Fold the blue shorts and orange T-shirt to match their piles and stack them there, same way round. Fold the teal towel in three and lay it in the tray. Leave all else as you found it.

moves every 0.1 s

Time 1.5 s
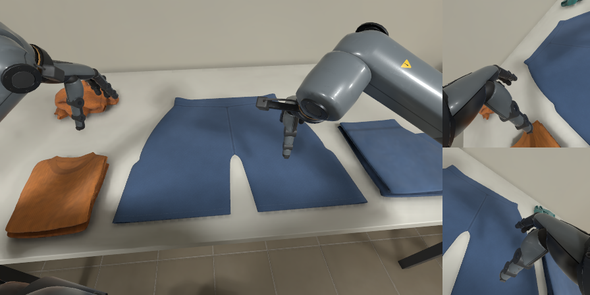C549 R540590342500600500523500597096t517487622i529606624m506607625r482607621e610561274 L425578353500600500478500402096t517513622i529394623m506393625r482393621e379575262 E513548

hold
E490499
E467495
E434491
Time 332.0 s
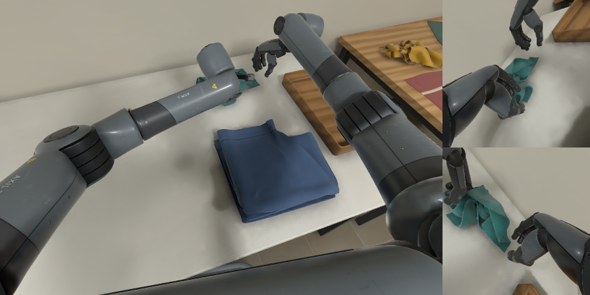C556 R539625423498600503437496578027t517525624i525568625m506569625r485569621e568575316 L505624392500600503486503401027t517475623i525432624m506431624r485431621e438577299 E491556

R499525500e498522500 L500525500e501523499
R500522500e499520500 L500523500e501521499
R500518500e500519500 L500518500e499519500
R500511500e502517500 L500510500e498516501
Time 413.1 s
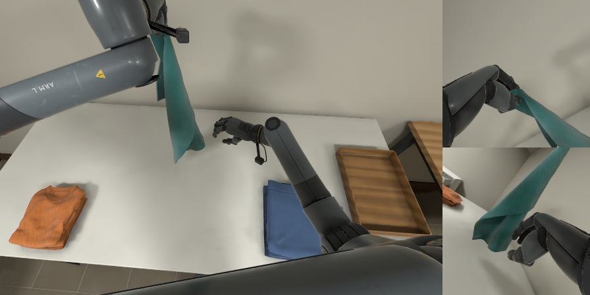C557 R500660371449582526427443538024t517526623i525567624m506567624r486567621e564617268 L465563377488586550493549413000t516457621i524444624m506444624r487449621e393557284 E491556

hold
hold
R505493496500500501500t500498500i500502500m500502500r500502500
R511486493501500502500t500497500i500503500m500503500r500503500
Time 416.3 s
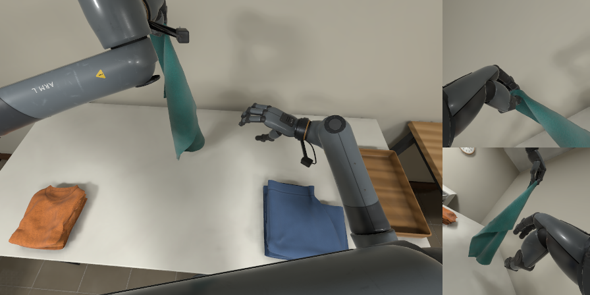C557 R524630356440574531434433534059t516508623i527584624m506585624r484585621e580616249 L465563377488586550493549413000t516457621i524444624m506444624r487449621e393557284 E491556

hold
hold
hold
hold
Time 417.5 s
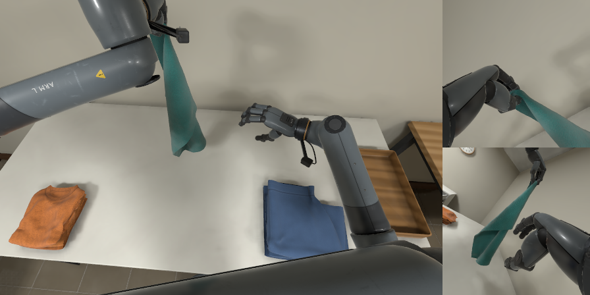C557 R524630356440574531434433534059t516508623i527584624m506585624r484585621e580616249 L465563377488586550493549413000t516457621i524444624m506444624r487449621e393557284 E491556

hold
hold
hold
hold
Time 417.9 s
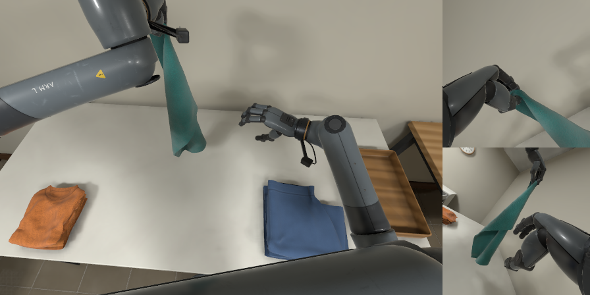C557 R524630356440574531434433534059t516508623i527584624m506585624r484585621e580616249 L465563377488586550493549413000t516457621i524444624m506444624r487449621e393557284 E491556

hold
hold
hold
hold
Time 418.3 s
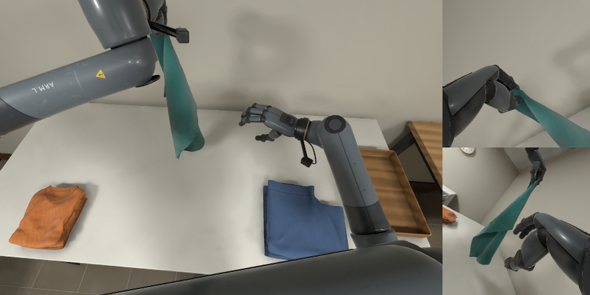C557 R524630356440574531434433534059t516508623i527584624m506585624r484585621e580616249 L465563377488586550493549413000t516457621i524444624m506444624r487449621e393557284 E491556

hold
hold
hold
hold
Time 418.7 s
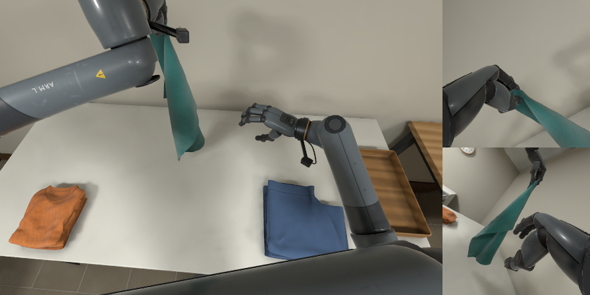C557 R524630356440574531434433534059t516508623i527584624m506585624r484585621e580616249 L465563377488586550493549413000t516457621i524444624m506444624r487449621e393557284 E491556

hold
hold
hold
hold
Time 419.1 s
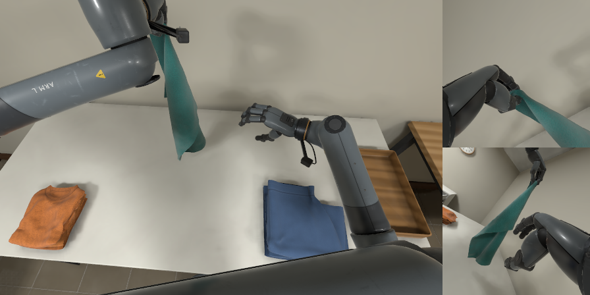C557 R524630356440574531434433534059t516508623i527584624m506585624r484585621e580616249 L465563377488586550493549413000t516457621i524444624m506444624r487449621e393557284 E491556

hold
hold
hold
hold
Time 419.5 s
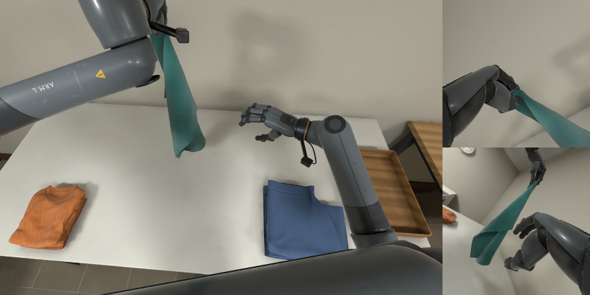C557 R524630356440574531434433534059t516508623i527584624m506585624r484585621e580616249 L465563377488586550493549413000t516457621i524444624m506444624r487449621e393557284 E491556

hold
hold
hold
hold
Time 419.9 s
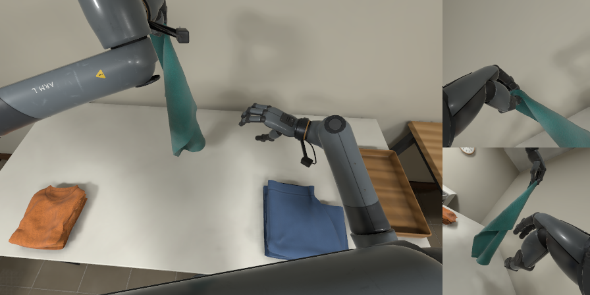C557 R524630356440574531434433534059t516508623i527584624m506585624r484585621e580616249 L465563377488586550493549413000t516457621i524444624m506444624r487449621e393557284 E491556

hold
hold
hold
hold
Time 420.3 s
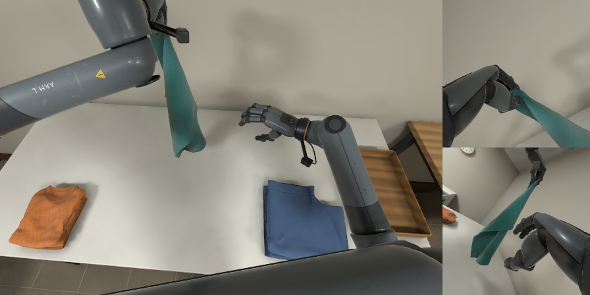C557 R524630356440574531434433534059t516508623i527584624m506585624r484585621e580616249 L465563377488586550493549413000t516457621i524444624m506444624r487449621e393557284 E491556

hold
hold
hold
R500500499498501502500 L500499499500503500500
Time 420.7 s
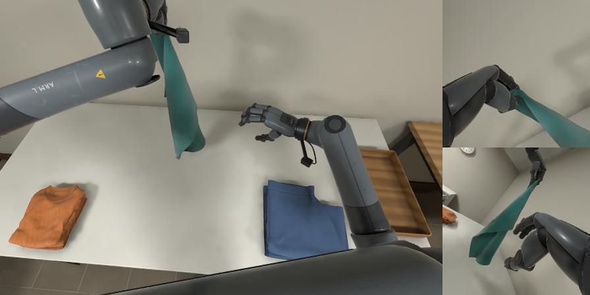C557 R524630356440574530434433534059t516508623i527584624m506585624r484585621e580616249 L465563376489586550492549413000t516457621i524444624m506444624r487449621e393557284 E491556

R501499499496501504500 L500499497500505500500
R501499499496502505500 L499500496500506500500
R500499499496502505500 L499500497500507500500
R501500498495502504500 L499499497500507500500
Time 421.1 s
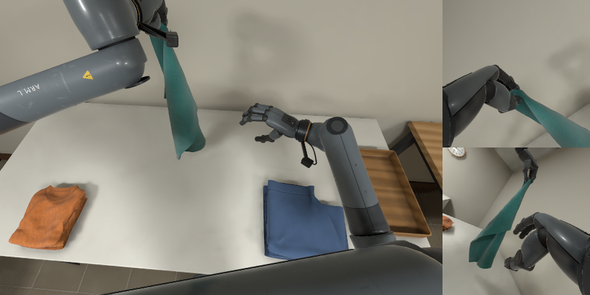C557 R524630356436572527440431540060t516508623i527584624m506585624r484585621e579617248 L465563375493586551484549414000t516457621i524444624m506444624r487449621e390557281 E491556

R501500498495502504500 L500499497500507500500
R501499499496502505500 L500499497500508500500
R501499499495502505500 L500500497499508499500e493495492
R501499499495502505500 L499500497499508500500
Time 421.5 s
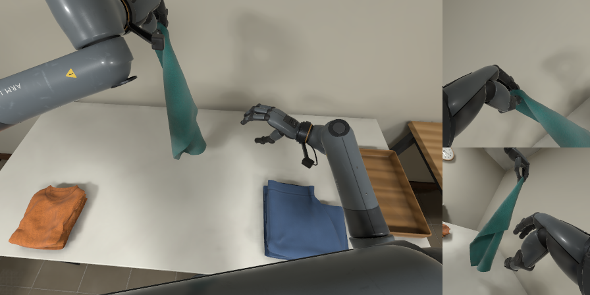C557 R524630355431569524447430547060t516508623i527584624m506585624r484585621e578617247 L465563374499586550474548416000t516457621i524444624m506444624r487449621e387556278 E491556

R501499498495503505500 L500499497500508500500m500509496
R501499498495503505500 L500499497500508499500
R501499498495502506500 L500499497500508499500
R501500498495502506500 L499500497500508500500
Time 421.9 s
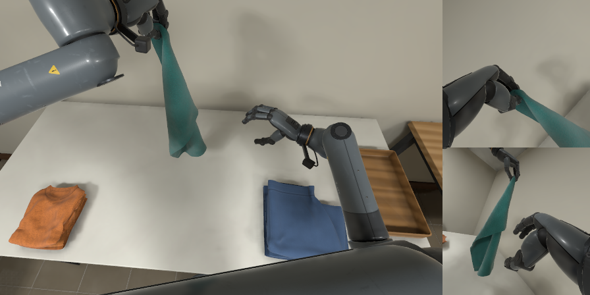C557 R525629355426564522455430555060t516508623i527584624m506585624r484585621e577617245 L465563373506586550464549420000t516457621i524444624m506444624r487449621e384554274 E491556

R502500498495502505500 L500500497500509500500
R502500499494503505500 L500499497499509500500
R501500499494503506500 L499499496499508500500
R501499498495503506500 L499499496500508500500
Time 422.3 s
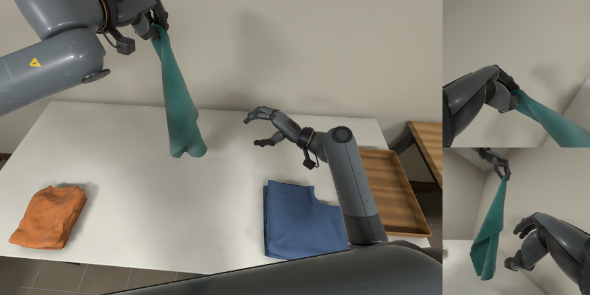C557 R525629354423560520462431562060t516508623i527584624m506585624r484585621e575618243 L465563372511587548455548424000t516457621i524444624m506444624r487449621e382552271 E491556

R501499498495503506500 L500500497500509500500
R501499498494502506500 L499499497500509499500
R501500498494502506500 L499499497500509499500
R501500498494503506500 L500500497500510500500
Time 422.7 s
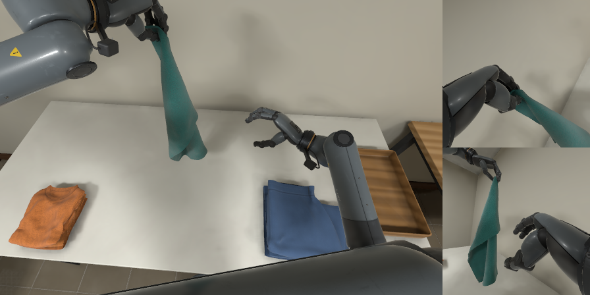C557 R526629353418554518472434570060t516508623i527584624m506585624r484585621e574618241 L465563370519587546444548432000t516457621i524444624m506444624r487449621e380549268 E491556

R501500498494503506500 L500500497499510500500e497486495
R501499498494503506500 L499499496499509500500
R502500498494503506500 L500499496500509500500
R502500497494503506500 L500500497500509500500
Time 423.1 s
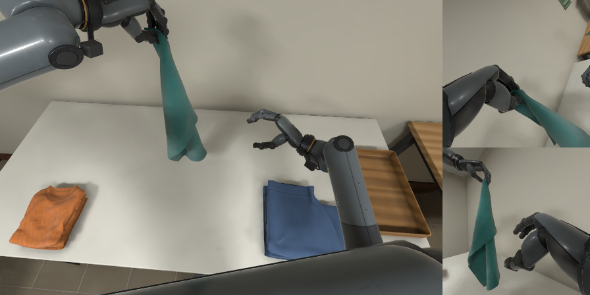C557 R526629352414548517481439577060t516508623i527584624m506585624r484585621e572618239 L465563369525587542435548441000t516457621i524444624m506444624r487449621e379544266 E491556

R501499498494502506500e502501495 L500500497499510500500
R501499498494502507500e509499495 L500499497499510500500
R501500498494503507500 L500499497499510500500
R502500498494503506500 L500499497500510500500
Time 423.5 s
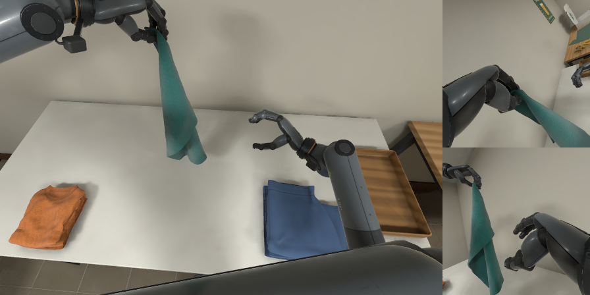C557 R526628351410540516490445583060t516508623i527584624m506585624r484585621e574618236 L465563367531588537426547451000t515457621i524444624m506444624r487449621e379541266 E491556

R501499498494503506500 L499500496500509500500e501502502
R501500498494503506500 L499499496499509500500e502503504
R500500497494503506500 L500499497499510500500e503507505
R501500498494503506500 L500500497500510500500
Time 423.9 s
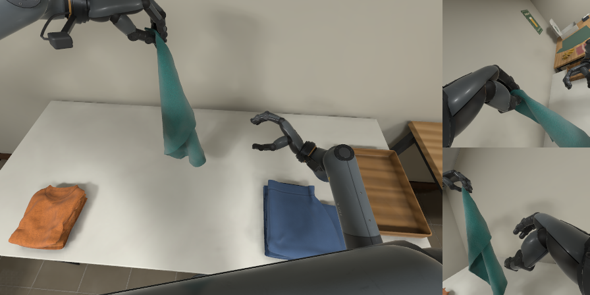C557 R527627350407533517499452588060t516508623i527584624m506585624r484585621e573617234 L465562366536588532420547462000t515457621i524444624m506444624r487449621e380543268 E491556

R502499499494503506500 L500499497500510500500
R501499498494502506500 L501499497499509500500
R501500497494502506500 L500499497499509500500
R501500498494503506500e502497494 L499500497500509500500
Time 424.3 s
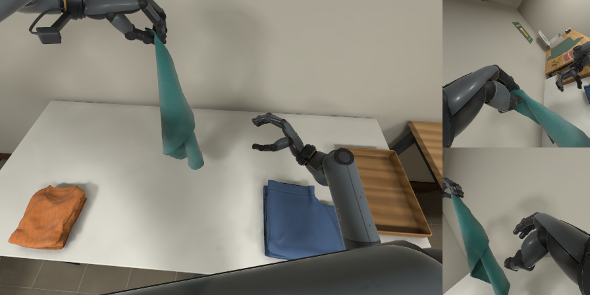C557 R527627350405526518507461592060t516508623i527584624m506585624r484585621e572617231 L465562364540588526416547473000t516457621i524444624m506444624r487449621e381547271 E491556

R501500498495503506500e505496494 L499500498500509500500
R501500497495503506500 L500500498499509500500
R501500497494503506500 L501500497499509500500
R501499498494502506500e503498495 L500499498500509500500
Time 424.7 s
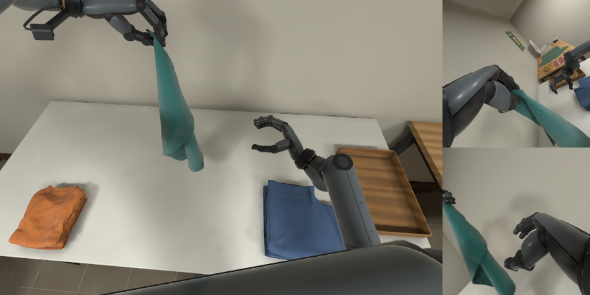C557 R527627349404519520514470594060t516508623i527584624m506585624r484585621e573616228 L466563363544588519413546485000t516457621i524444624m506444624r487449621e384550275 E491556

R500499498495502506500e507497496 L499499498500509500500
R501500498495503505500 L500499497500508500500
R501500498495503505500 L501499497500508499500
R501500498495502505500 L500499497499508500500
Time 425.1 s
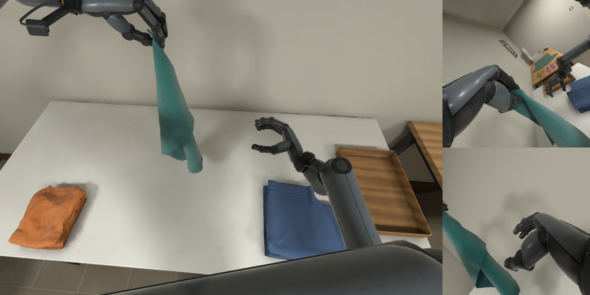C557 R528627348403512523520479596060t516508623i527584624m506585624r484585621e574615226 L466563362546588513412547496000t516457621i524444624m506444624r487449621e386552278 E491556

R500500498495502505500 L499499498499508500500
R500500498495502505500 L500500498500508500500
R501499498495502505500 L500500498500508500500
R501499498495502505500 L500499498500507500500
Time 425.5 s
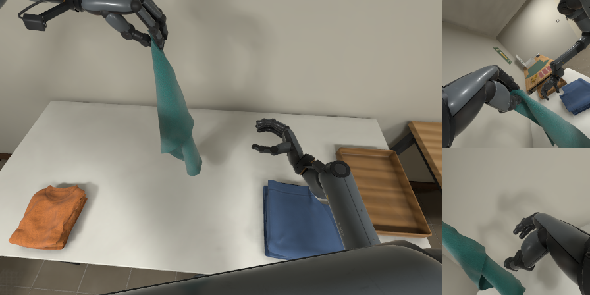C557 R528626347403507525524488596060t516508623i527584624m506585624r484585621e575615224 L465563361547588507412547507000t516457621i524444624m506444624r487449621e389552282 E491556

R501500498496502505500 L500499498500507500500
R500500498496502505500 L501500498499507500500
R500500498495502505500 L500500498499507500500
R501500498496502504500 L500500498500507500500
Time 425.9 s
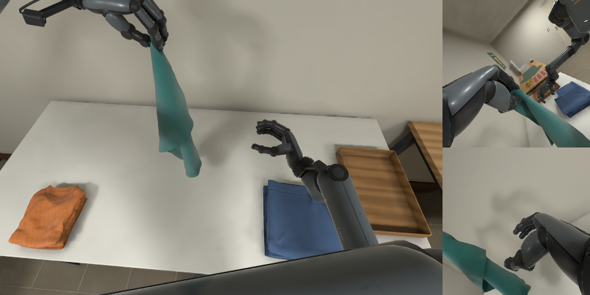C557 R528626347404502528528497596060t516508623i527584624m506585624r484585621e574614222 L466563360548588501413547516000t516457621i524444624m506444624r487449621e393553285 E491556

R501499498497502504500 L500499498500506500500e504496504
R500499499498501502500
hold
R500500499500500500500
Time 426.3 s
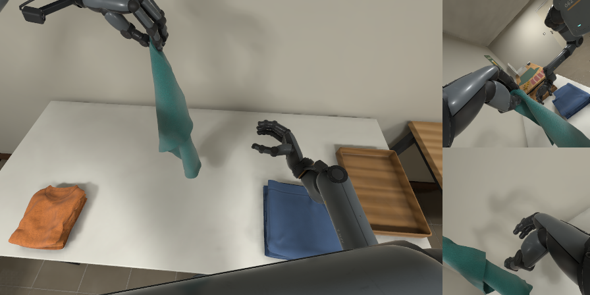C557 R528626346404500529529500596060t516508623i527584624m506585624r484585621e575614221 L466562359548588499414547519000t516457621i524444624m506444624r487449621e394552287 E491556

hold
R500500500
hold
hold
hold
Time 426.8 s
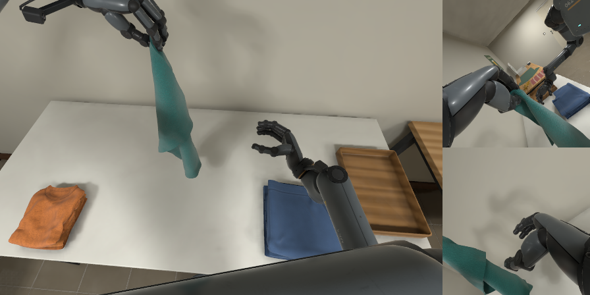C557 R528626346404500529529500596060t516508623i527584624m506585624r484585621e574614221 L466562359548588499414547519000t516457621i524444624m506444624r487449621e394552286 E491556

hold
hold
hold
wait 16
R499499501500498500500 L501500499501502500500
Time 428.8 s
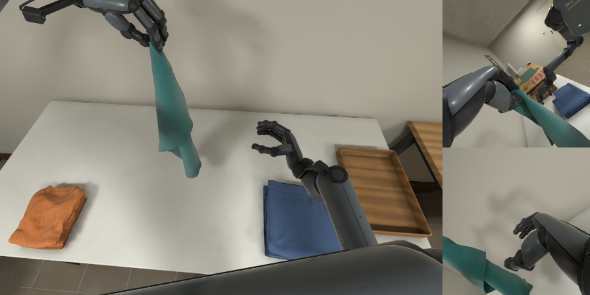C557 R528626346404500529529500596060t516508623i527584624m506585624r484585621e574614221 L466562359548588499414547519000t516457621i524444624m506444624r487449621e394552287 E491556

R497499503500496500500 L501500497501504501500
R497499504500495499500 L502500497501504502500
R497498504500495499500 L502500497502504502500
R497498503500495499500 L502500496502504501500
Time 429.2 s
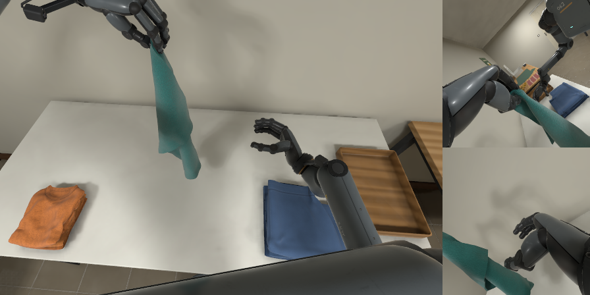C557 R527625348402501522522500598060t516508623i527584624m506585624r484585621e577614224 L466563358546589499414544526000t516457621i524444624m506444624r487449621e395551287 E491556

R496497503500495499500 L501500496501504501500
R496497504500495499500 L501500495501504501500
R495498504500494500500 L502501496502505502500
R495498504500494500500 L502501496502505502500
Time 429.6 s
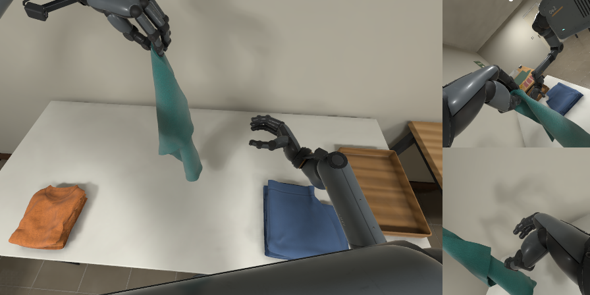C557 R525624349401501514514499599060t516508623i527584624m506585624r484585621e579615230 L467563356544590498415542532000t516457621i524444624m506444624r487449621e396551289 E491556

R496498504500494499500 L502500496501505502500
R496498504500494499500 L502500496502505502500
R496497504500494499500 L502500495502505502500
R495497504500494499500 L502500495502505501500
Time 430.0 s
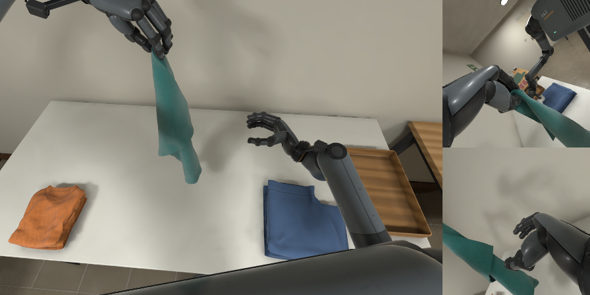C557 R523623351400503504504499600060t516508623i527584624m506585624r484585621e581615235 L468563354541591497417539540000t516457621i524444624m506444624r487449621e397551289 E491556

R495498504500493499500 L502500495502505501500
R495498505500493499500 L502500495502505502500
R495498505500494499500 L502501496501505502500
R495498505500493499500 L503501495501505502500
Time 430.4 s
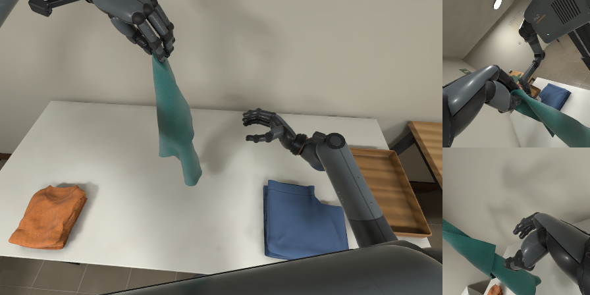C557 R520622352400504494494500600060t516508623i527584624m506585624r484585621e583615242 L469564352538592496419535547000t516457621i524444624m506444624r487449621e398550290 E491556

R495498504500493499500 L503500495502505502500
R495496504500494499500 L502500495502506502500
R495497504500494499500 L502500495502506502500
R495497505500493499500 L502500495502505502500
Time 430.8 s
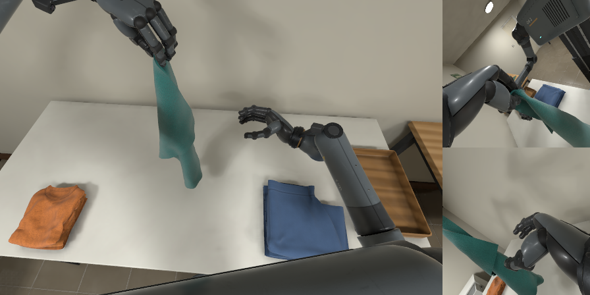C557 R518621354402505483483500599060t516508623i527584624m506585624r484585621e584614249 L469564350535594496423531555000t516457621i524444624m506444624r487449621e400550292 E491556

R495498505500493499500 L502500495502505502500
R496498505501494499500 L502501495502505501500
R496497504501494500500 L502501495501505501500
R495497504500494499500 L502500495501505502500
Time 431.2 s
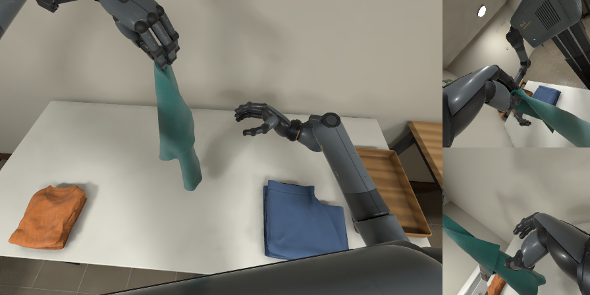C557 R516620356404506474474499596060t516508623i527584624m506585624r484585621e584614256 L470564348533594496426528562000t516457621i524444624m506444624r487449621e400550292 E491556

R495497504500494499500 L502500496502505502500e502494502
R496498504500494499500 L502501496502505502500
R495498504500494499500 L502500496501504502500
R495497504500494499500 L502500496501504501500
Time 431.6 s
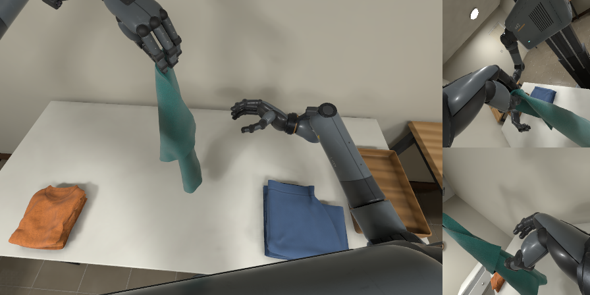C557 R514619358407508465465500594060t516508623i527584624m506585624r484585621e584613263 L471565346530595496430525567000t516457621i524444624m506444624r487449621e401548293 E491556

R496498504500495499500 L501500496502505501500
R496499503500495499500 L501500496502504501500
R496498503500495500500 L502500495501504502500
R496498503500495500500 L502500496501504502500
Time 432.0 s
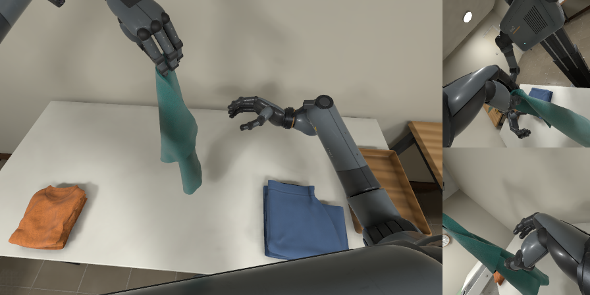C557 R513619359410508458458500591060t516508623i527584624m506585624r484585621e583611269 L472565344527596496434522572000t516457621i524444624m506444624r487449621e402548294 E491556

R496498502500496499500 L502500497501503501500
R498498502500498499500 L501500498501502500500
R499500500500499500500
hold
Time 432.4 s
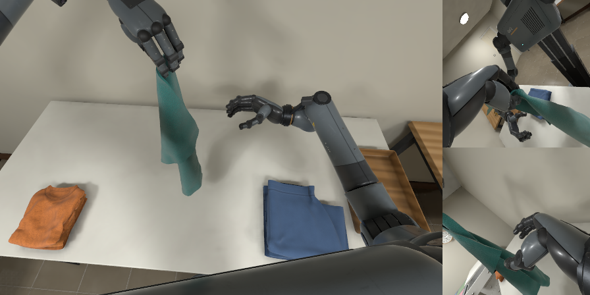C557 R512618359411509455455501589060t516508623i527584624m506585624r484585621e583610272 L472565344527596497436521574000t516457621i524444624m506444624r487449621e402548294 E491556

hold
R501499500
hold
L500500500
hold
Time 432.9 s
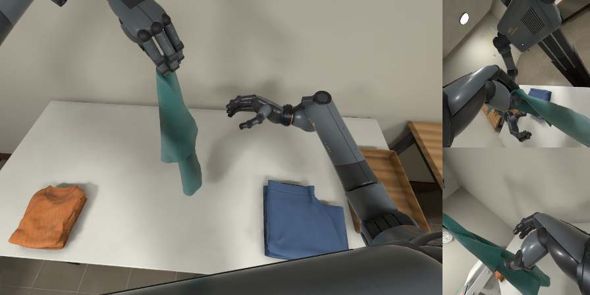C557 R512618359411508455455500589060t516508623i527584624m506585624r484585621e583610272 L472565344527596497436521574000t516457621i524444624m506444624r487449621e402548294 E491556

hold
hold
hold
hold
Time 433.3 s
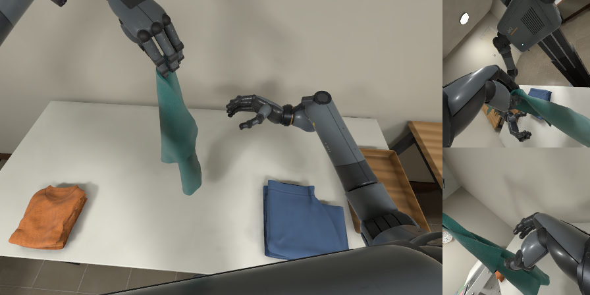C557 R512618359411508455455500589060t516508623i527584624m506585624r484585621e583610272 L472565344527596497436521574000t516457621i524444624m506444624r487449621e402548294 E491556

hold
hold
hold
hold
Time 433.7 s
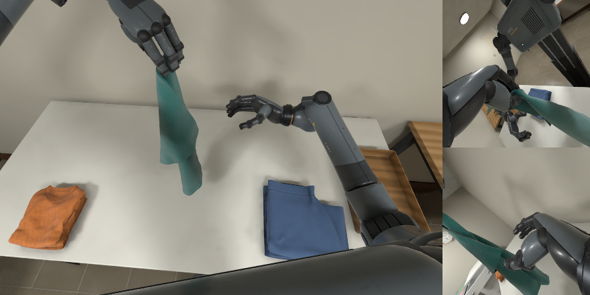C557 R512618359411508455455500589060t516508623i527584624m506585624r484585621e583610272 L472565344527596497436521574000t516457621i524444624m506444624r487449621e402548294 E491556

hold
hold
hold
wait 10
R496500501500498500500t500501500r500499500
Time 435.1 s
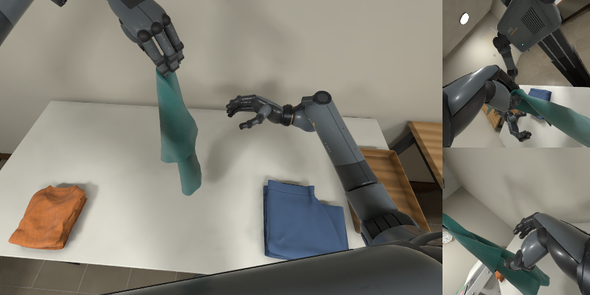C557 R512618359411509455454500589060t516508623i527584624m506585624r484585621e583610272 L472565344527596497436521574000t516457621i524444624m506444624r487449621e402548294 E491556

R493500502500495500500t500502500i500499500
R492500503500493500500m500499500
R492500504500493500500t500502500i500498500m500498500r500498500
R491500503500493500500t500505500i500497500m500499500
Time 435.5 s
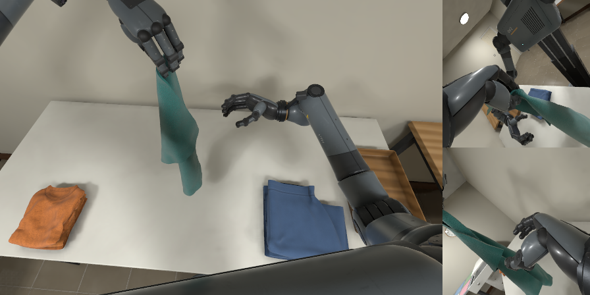C557 R509618360416508447447500585057t517510623i527583624m506584624r484584621e580609278 L472565344527596497436521574000t516457621i524444624m506444624r487449621e402548294 E491556

R491500502500493500500t500502500i500498500m500498500r500498500
R491500502500493501500t500504500i500498500
R492500502500493501500t500501500m500498500r500498500
R491500502500492500500t500503500i500498500m500499500
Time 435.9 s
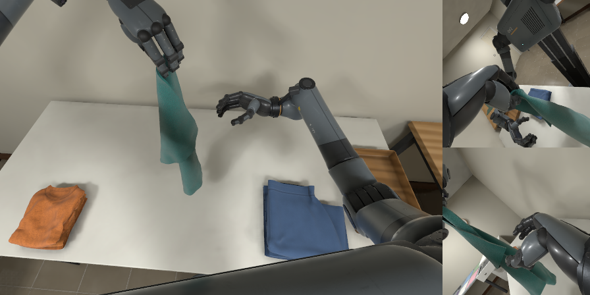C557 R505618361423507437437500577051t517514623i527581624m506582624r484581621e576606285 L472565344527596497436521574000t516457621i524444624m506444624r487449621e402548294 E491556

R490500502500492500500t501507500i500495500m500498500r500498500
R490500503500492500500t500501500i500499500m500499500
R491500502500492500500t500505500i500497500m500497500r500498500
R491500502500492500500t500497500i500501500
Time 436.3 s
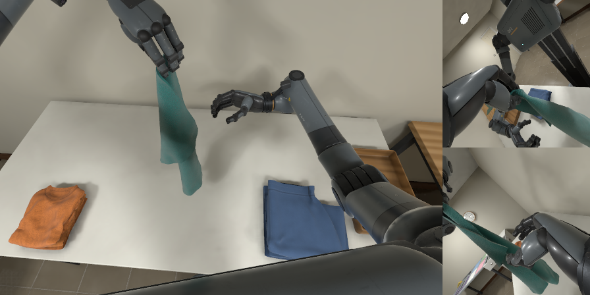C557 R501619362431507428427500569043t517519624i526577624m506579624r485579621e571602293 L472565344527596497436521574000t516457621i524444624m506444624r487449621e402548294 E491556

R490500501499491500500t500499500i500499500r500498500
R490500501500491500500t500498500m500498500r500498500
R491500502500491500500t500501500i500498500m500498500r500498500
R491500502500491500500t500505500i500498500m500499500r500498500
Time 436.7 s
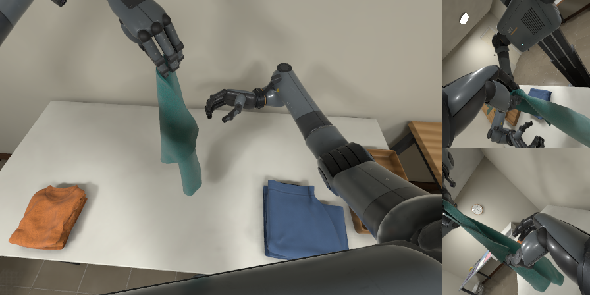C557 R498619362441506420420500560044t517517624i526577624m506577624r485577621e563596303 L472565344527596497436521574000t516457621i524444624m506444624r487449621e402548294 E491556

R490500502500492500500t500502500m500498500r500498500
R490501502500492500500t500505499i500497500r500498500
R491500500500493500500t501510498i500494499m500496499
R492499497500496500500t500501500i500500501m500499500
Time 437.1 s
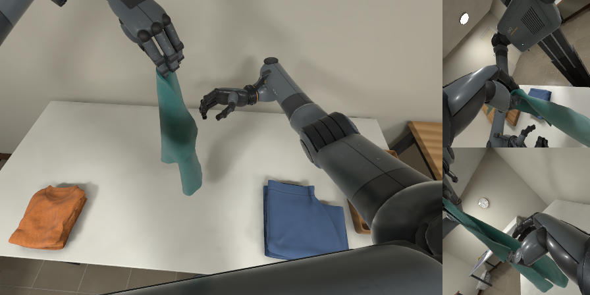C557 R493619363451505413413500549031t517525622i526572624m506574624r485575621e553585312 L472565344527596497436521574000t516457621i524444624m506444624r487449621e403548294 E491556

R493500493t500497501i500501501r500499500
R493501489t499494501m500500501
R493500487t500497500r500499500
R493500486t500499500m500499500r500499500e513517486
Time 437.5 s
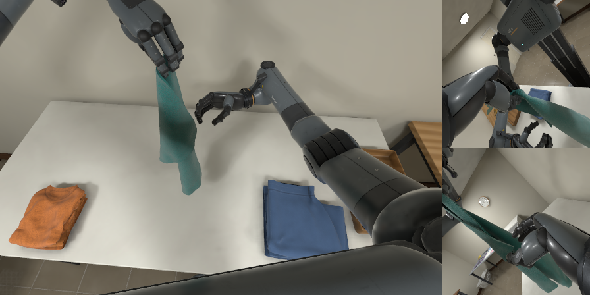C557 R490619358452506413413500549037t517520623i526574625m506574625r485574621e555591308 L472565344527596497436521574000t516457621i524444624m506444624r487449621e402548294 E491556

R493500486i500499500m500499500r500499500
R493501487
R492501488i500499500r500499500
R493500489t500501500m500499500
